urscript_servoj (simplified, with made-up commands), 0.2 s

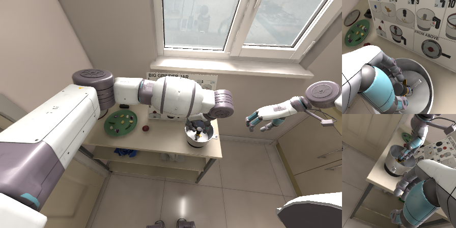R joints 43 94 -54 113 123 -50 -73, 444 -459 986, 1 0 -100, 27 96 0, 33, tips 22 31 153, 34 84 154, 9 85 154. L joints 87 5 -99 103 64 -102 154, 492 -188 930, -16 -22 -96, -56 -78 27, 35, tips 21 -30 153, 34 -86 154, 9 -86 155. Torso joints 548. Base. Camera 131 -6 1522, 63 -5 -78, -7 -100 0
right: servoj([0.7517, 1.6407, -0.9413, 1.9709, 2.1400, -0.8759, -1.2817])
right: rq_move(185)
right: set_thumb([0.022, 0.031, 0.153])
right: set_index([0.034, 0.084, 0.154])
right: set_middle([0.009, 0.085, 0.154])
left: servoj([1.5257, 0.0925, -1.7344, 1.7986, 1.1205, -1.7814, 2.6818])
left: rq_move(180)
left: set_thumb([0.021, -0.030, 0.153])
left: set_index([0.034, -0.086, 0.154])
left: set_middle([0.009, -0.086, 0.155])
set_torso([0.548])
set_base([0.000, 0.000, 0.0000])

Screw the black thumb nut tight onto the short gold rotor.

left: servoj([1.5176, 0.0828, -1.7280, 1.7836, 1.1351, -1.8044, 2.7181])
left: set_thumb([0.021, -0.031, 0.153])
left: set_index([0.033, -0.086, 0.154])
left: set_middle([0.009, -0.085, 0.154])
set_base([0.000, 0.000, -0.0001])
